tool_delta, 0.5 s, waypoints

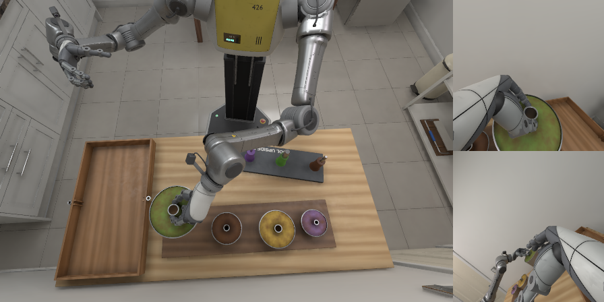R -417 501 495, 95 8 -29, -28 -7 -96, 102, tips 8 -14 131, 25 103 137, 7 105 136, -11 104 131. L -163 644 77, -72 70 1, 2 1 100, 16, tips 15 -28 134, 16 -72 135, 7 -49 67, -11 -47 60. Base. Camera 937, -1 92 38, 100 1 0

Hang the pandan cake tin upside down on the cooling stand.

R501536558543523520474t503519503i500493498m500489500r500489500 L601554424491500508485t503475492i504525491m500500500r500501500 B500500500
